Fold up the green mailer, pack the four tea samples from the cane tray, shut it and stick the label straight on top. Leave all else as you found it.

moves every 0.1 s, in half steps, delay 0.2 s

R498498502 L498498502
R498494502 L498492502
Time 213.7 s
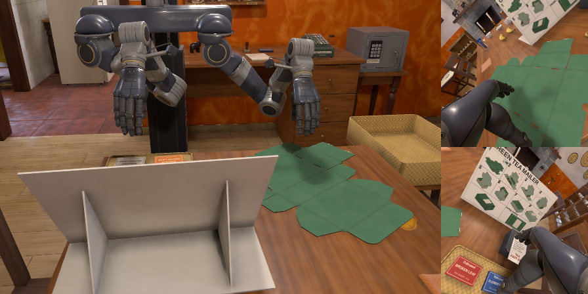C525 R445589475500600500503500400096t515488623i521606624m504606625r487607622l472604602e454590555 L558606513500600500497500600096t515512623i521394624m504394625r487393622l472396602e548612588

R498480502e500482500 L498478502e500482500
R498464502e500464500 L498464502e498464500
R498452502e500454500 L498454502e500456500
R496452502e500456498 L498452502e502456498
R498458502e500458500 L498456502e500458498
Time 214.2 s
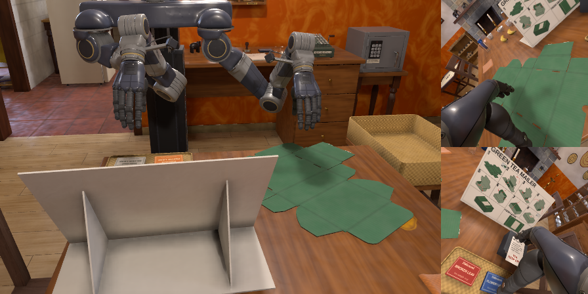C525 R445583475499600500503500400096t515488623i521606624m504606625r487607622l472604602e454585555 L558600514500600500497500600096t515512623i521394624m504394625r487393622l472396602e548608588

R498470502e498468504 L498468502e494466502
R498486502
hold
L498498500
hold
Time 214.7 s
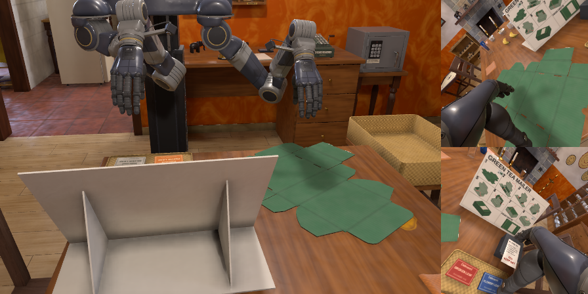C525 R445575475499600500503500400096t515488623i521606624m504606625r487607622l472604602e454576555 L558592514500600500497500600096t515512623i521394624m504394625r487393622l472396602e548598588

hold
hold
B500504500
B499511501
B498520502
B497528503
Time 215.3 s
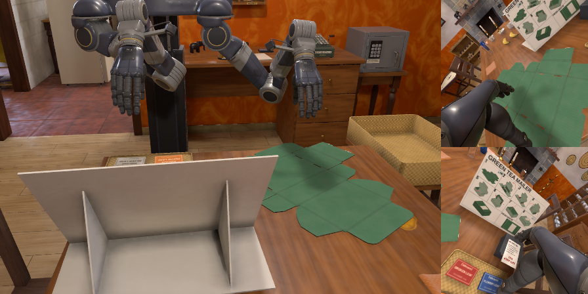C525 R445575475500600500503500400096t515488623i521606624m504606625r487607622l472604602e455576555 L558592513500600500497500600096t515512623i521394624m504394625r487393622l472396602e548598588

B496535504
B495541505
B494546505
B494551506
B494555506
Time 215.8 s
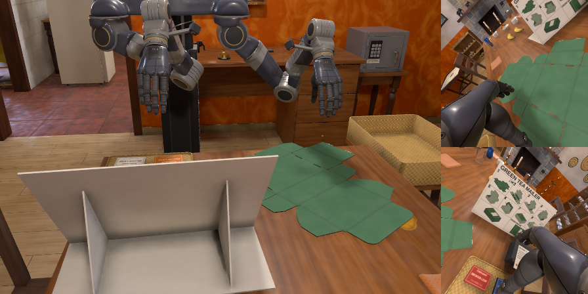C525 R463575477500600500504500400096t515488623i521606624m504606625r487607622l472604602e472576558 L576592517500600500496500600096t515512623i521394624m504394625r487393622l472396602e565598592

B494558507
B493560507
B493561507
B493560506
B494559506
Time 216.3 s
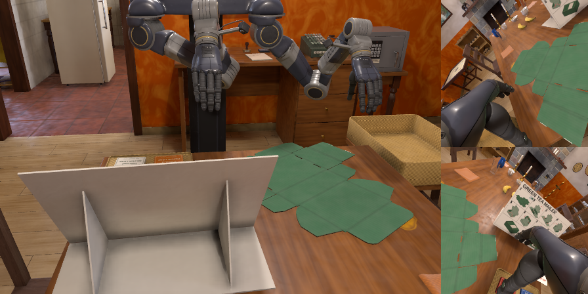C525 R497575482499600500507500400096t515488623i521606624m504606625r487607622l472604602e503576563 L609592525500600500493500600096t515512623i521394624m504394625r487393622l472396602e596598599

B494556507
B494553506
B494549505
B495543505
B496537505
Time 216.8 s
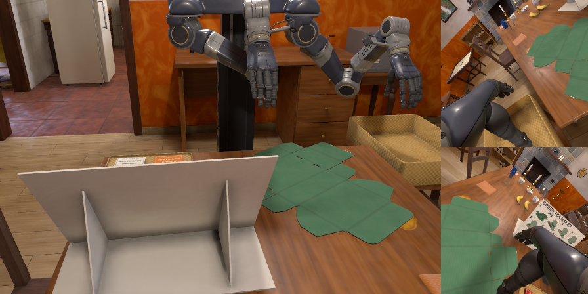C525 R532575489499600500509500400096t515488623i521606624m504606625r487607622l472604602e536576569 L643592534500600500491500600096t515512623i521394624m504394625r487393622l472396602e628598608

B497530504
B497523502
B498515501
B499507501
hold
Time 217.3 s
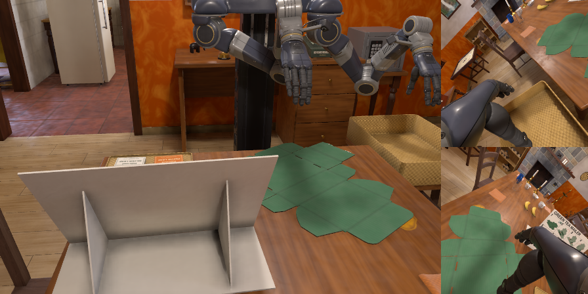C525 R553575493499600500510500401096t515488623i521606624m504606625r487607622l472604602e556576573 L663592540500600500490500599096t515512623i521394624m504394625r487393622l472396602e647598613

hold
hold
hold
hold
L498498502m500503500
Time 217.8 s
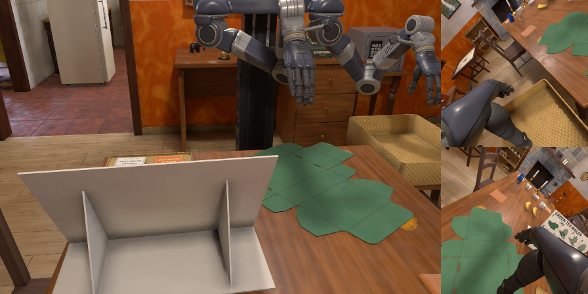C525 R554575493500600500511500401096t515488623i521606624m504606625r487607622l472604602e557576574 L664592540500600500489500599096t515512623i521394624m504394625r487393622l472396602e648598614

Li498500500m500520498r500513502l500503502
Li496500500m500547483r500540494l502524507
Li495500500m502555459r502561468l506556494
Lm502538455r503550450l507560465
Li498500500m502514468r502523458l504536454
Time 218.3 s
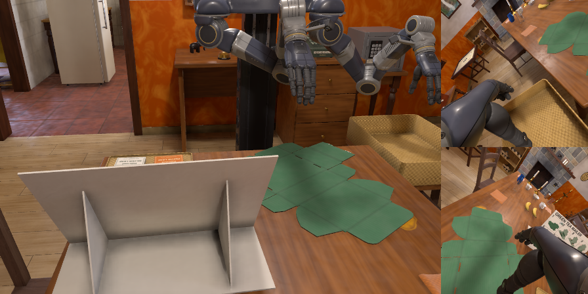C525 R554575493499600500511500401096t515488623i521606624m504606625r487607622l472604602e558576574 L664592540500600500489500599090t515512623i519394624m504419621r487411623l472403606e648598614

Ll501508468
Lr500500494l500499486
hold
Rm500497500 Lr500500498l501500498
Ri498500500m500480498r500487501l500497502 Lr500500498l501500499
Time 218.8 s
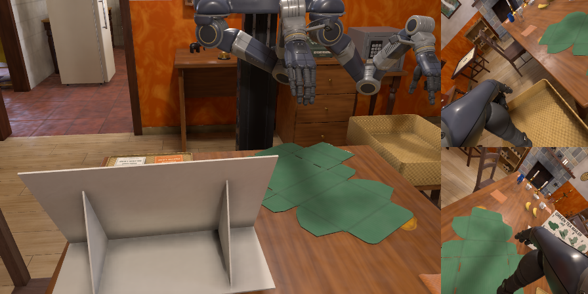C525 R554575493499600500511500401096t515488623i521606624m504606625r487607622l472604602e558576574 L664592540500600500489500599072t515512623i515395624m506456575r490460571l478461563e648598614

Ri496500500m501453483r500460494l502476507 Lr500500498l500500499
Ri495500500m502445459r502439468l506444494 Lr500500498l500500499
Rm502462455r503450451l507440465 Lr500500498
Ri498500500m501486468r502477458l504464454 Lr500500498
Rr501496479l501492468
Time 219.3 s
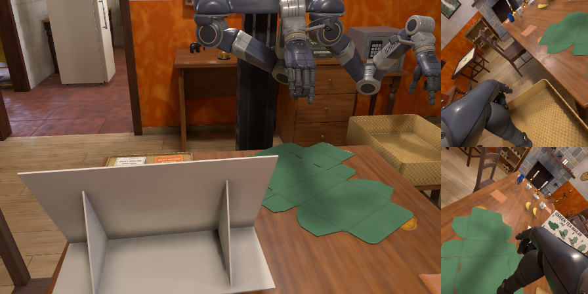C525 R554575493499600500511500401079t515488623i517606624m505558606r487563613l474574609e558576574 L664592540500600500489500599072t515512623i515394624m506456575r490460568l479461560e648598614

Rl500501486
Rt500501500i500498500r500500494l501501494 Lt500498500i500501500
R494504496500498500500t500510501i500490501 L492502496500502500500t500490502i500509502
R490512488498496498500t500514501i500487501 L482508491498506500500t500487501i500512501
R485526474496492498500t500514499i500485494 L465516481498510500500t500487499i500515496
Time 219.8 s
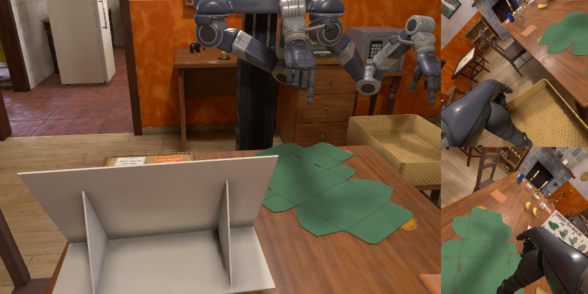C525 R554575493499600500511500401071t515488623i515604624m506544575r490540569l479539561e558576574 L664592540500600500489500599071t515512623i515395624m506456575r490460567l479461559e648598614

R481538463494486496500t500512493i500486487 L449526472498516500500t500489494i500512492
R476546453494484496500t500513485i500488484 L441532464496520500500t500489487i501513483
R476548449492482496500t501510485i500497493 L437534460496520500500t501489484i500505491
R476548451492482496500t500504491i500498495 L435534460496520502500t500495491i500503493
R474548451492482496500t499501498i500499499 L435534460494522502500t499498497i499500500e478520487
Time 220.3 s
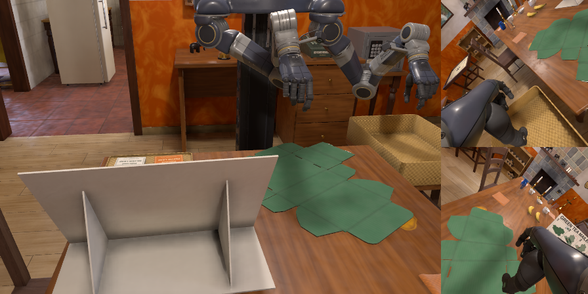C525 R551584485501600497520496402037t516510617i516580612m506544575r490540566l479539559e554581570 L654598534499600498501502600039t515491618i516418616m506456574r490460567l479461559e644603611

R474550451492482496500t499499500i500500499 L435534462494522502500t499496500i500505499m500500498r500499498l500500499
R474550449492482496500t500502500i500498500e477514473 L437534462496520500500t500499499i500501500m500501500r500500499l501500500
R476550449492482494500t500500499i500500499 L437534460496520500500t501496499i501504499m500500499r500500499l500500499
R476550449492482494500t500502500i500498500 L435534460496522502500t501493498i501507498m500500497r500500497l500500498
R474550451492482496500t501505499i501496499m501500497r500501498l500500498 L435534462496522502500t500491498i501509497m500500497l501500497
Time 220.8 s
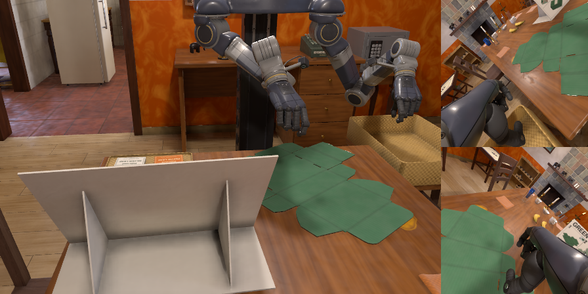C525 R545598470505599491537489408031t515515609i516579609m506544575r490540566l479539559e548586562 L637608522498600495521505598029t515483609i516423610m506456573r490460565l479461559e638609606

R474548451492484496500t501507499i501494498r500500497 L437534462494520500500t500502498i500498498m500501500r500500499l501500500
R476548449492484496500t500499499i500501499m500499500r500500499l501500500 L437534460494520500500t500506500i499493500m500500503r500500502l500500502
R474550449492482496500m500500502r500500502l500500502 L437534460496520502500t500507500i499493500l500500502e495504478
R474550449492482496500r500500502 L437534460496520502500r500500502l500500502e499500476
R476550449492482496500i500502500m500500501 L437534460494520500500e499500474
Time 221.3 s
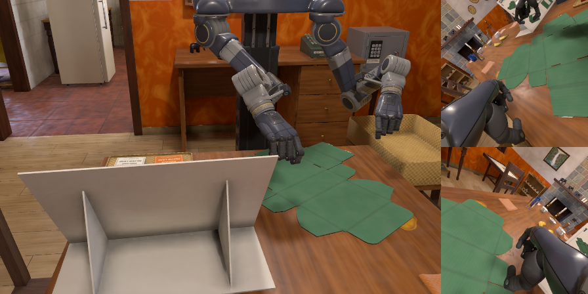C525 R539612455511598486552482416023t516520607i517574607m506544572r490540564l479539558e539590552 L619618510495600492541509591025t516481607i516425607m506457573r490460564l479461558e633612601

R476546451492482496500 L437534462494522500500
R476544453492484496500 L441532464496520502500
R481534463492488496500 L453524472496514502500
R487522476494492498500 L467514483496510500500
R494510490 L482506493
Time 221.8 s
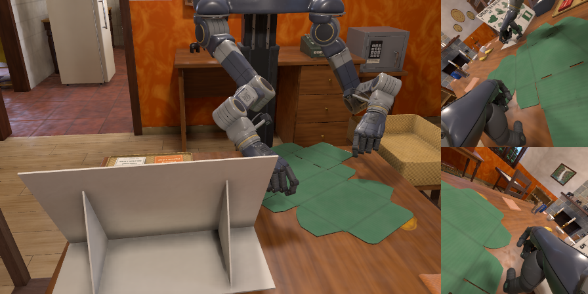C525 R532626440517597482564475428029t516516607i516578607m506543574r490540566l478539559e526589539 L602628499492599490558512581030t516484607i516422607m506456574r490460566l479461560e633612593

R498500500498498500500
R500498502
hold
hold
hold
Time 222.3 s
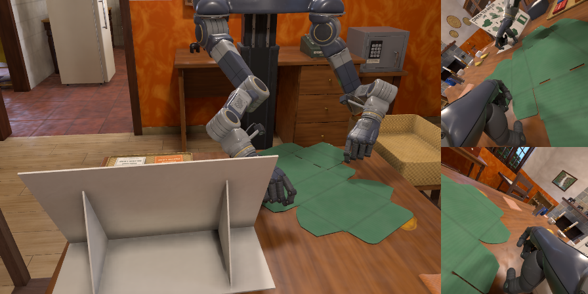C525 R531629436519596480567472431029t516516607i516578607m506543574r490540566l478539560e522588536 L597630496492599489561514578030t516484607i516422607m506456574r490460566l479461560e632612590

hold
R498498504 L498498504
hold
R498498502 L498498502
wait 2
R498502502 L498502502
R498508504 L496508500
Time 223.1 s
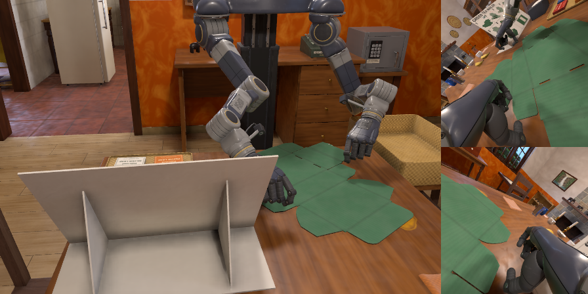C525 R531629437519596480567472431029t516516607i516578607m506543574r490540566l478539560e522588536 L597630496491599489561514578030t516484607i516422607m506456574r490460566l479461560e632612591

R496518504e498498498 L494518500
R496524504 L492524500
R498526504 L492526500
R498526506 L490526500500502500500
R496518506 L492520500
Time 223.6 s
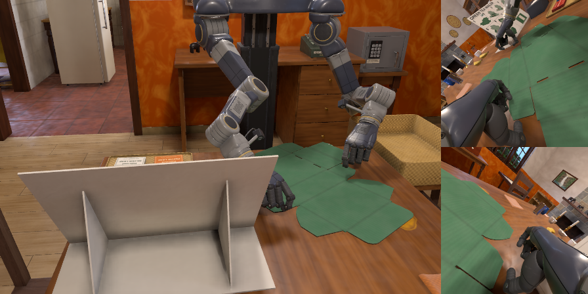C525 R530634437519596480567473431029t516516607i516578607m506543574r490540566l478539560e522588536 L596635496491599489561514578030t516484607i516422607m506456574r490460566l479461560e630613592

R498512504 L496512500
R498510502502500500500
Rt501498500
R500510500
Rt501497500
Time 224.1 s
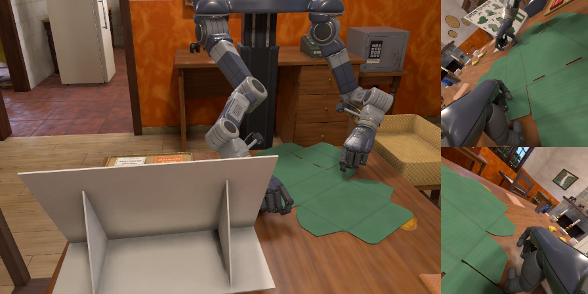C525 R530636438519596481567473431028t515518607i516578607m506543574r490540566l478539560e521589536 L595637496492599489562514577029t515483607i516422607m506456574r490460566l479461560e629613592

R500508502
R500504502t501497500 L496506500
R502500504t501496500 L496502498t501501501
R504500506 L492500496
R508498510t501497500 L488500494t501501500
R508500512 L488500494t501501500
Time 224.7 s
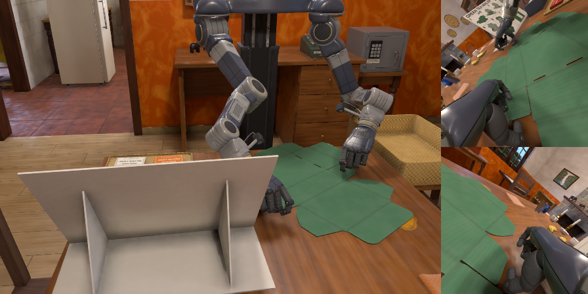C525 R530636438518596481567473431029t516517607i516578607m506543574r490540566l478539560e521589536 L595637495492599490562513577030t516484607i516422607m506456574r490460566l479461560e629613591

R504500510500498498500 L492500494
R496500514500490500500 L499502484498506502500
R487502522502482502500t502499500 L505502470498514502500t500499500
R479502531504474504500 L509502456500522500500
R477504539506466506500 L508504446500528500500
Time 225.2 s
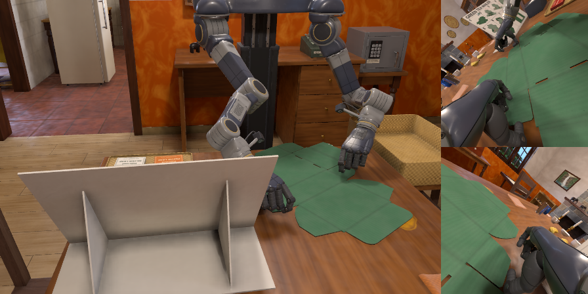C525 R531636440519596481569473433031t514515607i516578607m506543574r490540566l478539560e522590538 L594637493491599490563514576032t517486607i516422607m506456574r490460566l479461560e630612588

R478504547506464508500t505500499 L506504442498528502500t499498499
R478504551506464508500 L502502442498528502500t498497499
R482504555506466506500t505501499 L498502444498528502500
R486502554504468506500t505501499e494504500 L492502448498526502500t498497499
R490502550504472506500e500504502 L489502456498520502500
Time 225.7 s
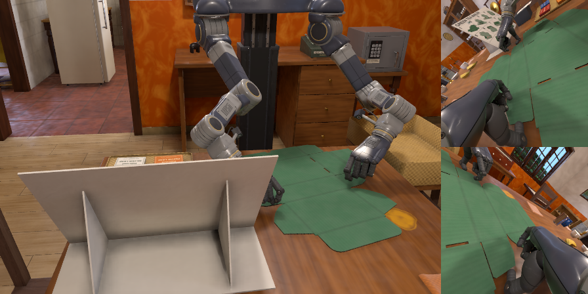C525 R524637450517598491587481456031t515515607i516578607m506543574r490540566l478539560e516591535 L597637479489599493580513559031t517486607i516422607m506456574r490460566l479461560e637601570

R493502540504478504500 L489500466498514502500
R499502524502488502500t503502499 L489500482498508502500t500497499
hold
hold
Rt502502499 Lt501498499
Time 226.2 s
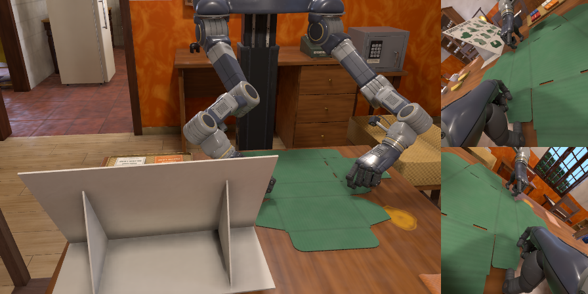C525 R520637461513599496596486475031t517515607i516578607m506543574r490540566l478539560e515593536 L596637468488599494588514545030t515484607i516422607m506456574r490460566l479461560e634593556

hold
R506500506t501502499 L490500500500504500500t502498499
R506500510500504500500 L488500498500506500500
R506500510 L486500498500506502500
R506500510500504498500 L484500501500506502500
R508492508t501502498 L484492501
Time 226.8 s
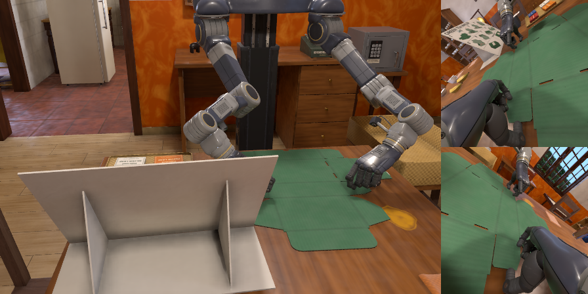C525 R519637462513599496596487474030t517515607i516578607m506543574r490540566l478539560e515593536 L596637468488599494589513543030t515484607i516422607m506456574r490460566l479461560e634592555

R512482504 L484482503t502497499
R516468501t501503498 L482468503e506488494
R520460503 L476458503
R528458505500500496500 L470456501498500504500t503496498
R534460505500500494500 L462460501498500506500
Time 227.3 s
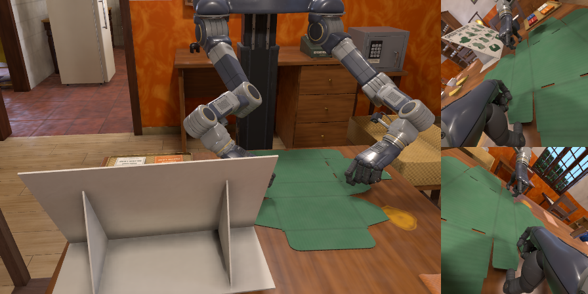C525 R520633463513599496595486472031t516515607i516578607m506543574r490540566l478539560e517593537 L595633468488599494590513540031t515485608i516422607m506456574r490460566l479461560e634590554

R544468505498500490500t503503498 L452468500496498510500
R552480504495504484500 L444478498495496516500
R556494504495510478500 L440494498493492520500t503498499
R552506502493514474500e533512533 L444508496489486524500t502500500
R544516501491518472500t502496501e533518539 L452518494487480526500
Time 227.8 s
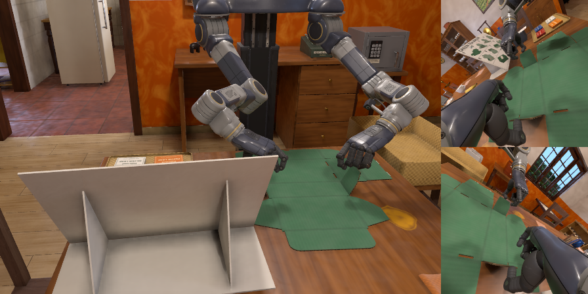C525 R530621463522597492593477471025t516520605i516578607m506543574r490540566l478539560e522591538 L585621467479597490588523542026t517481605i516422607m506456574r490460566l479461560e634590554

R538522501491522472500t502493502e531522545 L462522493487478524500t500506502
R538514501489526476500t501495501 L462510495485474523500t499504501
R536512503489530482500t500496500 L462512499487470516500t499503501
R530528503496530494500t499497500 L466526499496470506500t499502500e481528529
R524540499504528506500 L474538495506472496500t499502500
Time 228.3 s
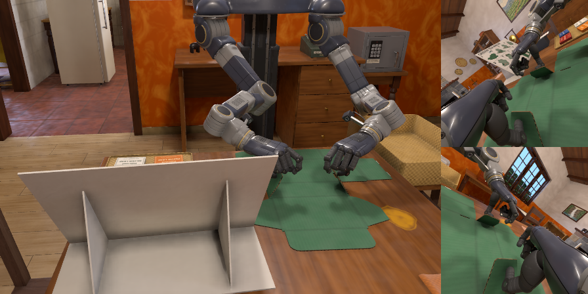C525 R542625462540589478577454456029t518516607i516578607m506543574r490540566l478539560e530596549 L573625464464589472571546554029t517483607i516422607m506456574r490460566l479461560e628603563

R516538495508522512500t499499499 L482538495510480490500
R506528496510512514500t499499499 L490528496510488488500t499501500
R496502500504498508500t498500499 L500500502504500494500
R488478504498486498500 L510478506498514500500
R476462505496478494500 L522464507496524504500
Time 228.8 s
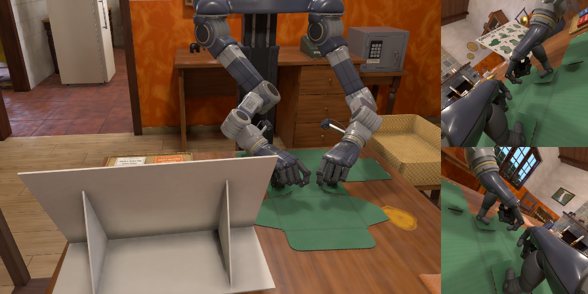C525 R546633462530592476571462440030t517515607i516578607m506543574r490540566l478539560e535598559 L568633463474592471561539569031t516485607i516422607m506456574r490460566l479461560e625606566

R464460505498472496500 L534460509498528502500
R448470506500470504500e466478439 L548468512502530498500
R436480508504470510500t501500500 L559480518506530492500t500499500
R439488526506476512500 L553488534508524488500
R452492550506482512500 L538492555508518488500
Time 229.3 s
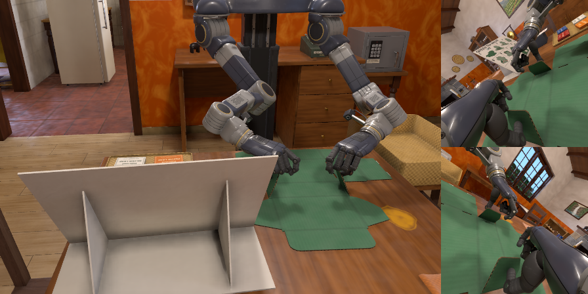C525 R537625463534592482583461459030t515516607i516578607m506543574r490540566l478539560e530595549 L578625466468592478576539552031t516485607i516422607m506456574r490460566l479461560e630601563

R468496575506488512500 L521494577508512488500e527506537
R481498591504492512500 L509498592508508490500e524518553
R481504595504494510500 L505504598506506490500e514526562
R477510593504496510500 L509508596506504490500
R471516591504496510500e498532552 L513514594506504490500
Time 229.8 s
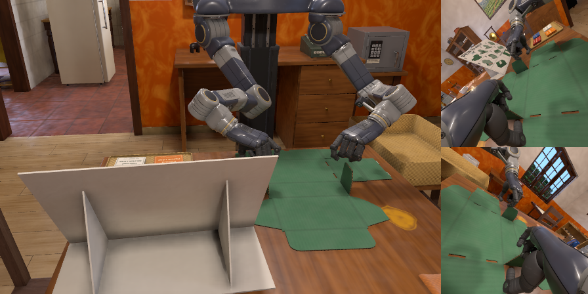C525 R527623478526596490591472469030t516516607i516578607m506543574r490540566l478539560e526599550 L586623482475596487585528544030t516484607i516422607m506456574r490460566l479461560e637601570

R465520589504496510500e486538554 L519520591506504492500
R463524587504496508500e446560570 L523524591506504492500
R463524585504496508500e423564581 L523524589506504492500
R466520573504498508500e432546572 L518520575506502492500
R476516553502498504500e448530554 L516516556504502494500
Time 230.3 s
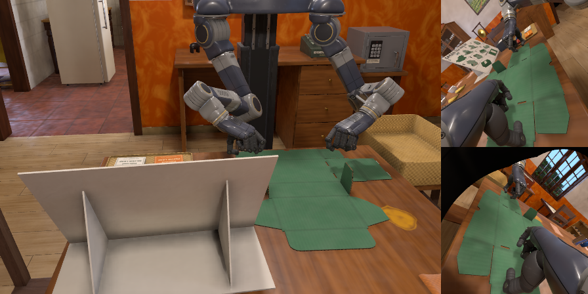C525 R517629505517598495594483472030t516516607i516578607m506543574r490540566l478539560e521612567 L592629511484598492589518541030t516484607i516422607m506456574r490460566l479461560e635610591

R487510528502498502500e469514529 L509510530
L502502510
hold
hold
R500504504 L498504500
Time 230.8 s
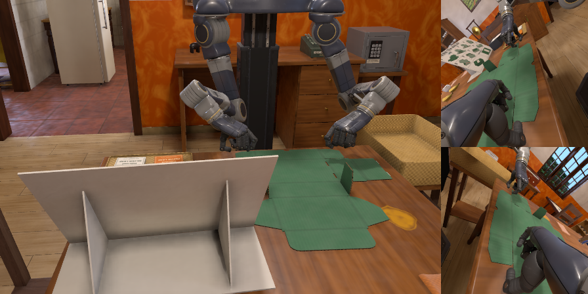C525 R512631515513599496595486473030t516516607i516578607m506543574r490540566l478539560e509619580 L595631521487599494590514540030t516484607i516422607m506456574r490460566l479461560e630614601

R502512504500502500500 L498512500500502500500
R504520506 L496520500
R506524506498502500500 L496526498500502498500
R506522504 L498522498500502498500
R506514504500502498500 L498514500
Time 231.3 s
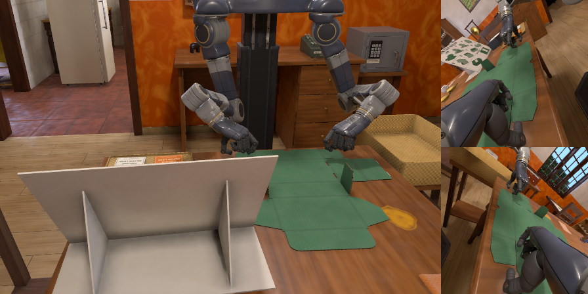C525 R513635515513599496595487472030t516516607i516578607m506543574r490540566l478539560e507620583 L594635520487599495591514539030t516484607i516422607m506456574r490460566l479461560e629614601

R506508504 L492506500
R510502502 L486502500
R514502502 L484502499
R514500502 L486500498
R512494502t501501500 L488494500
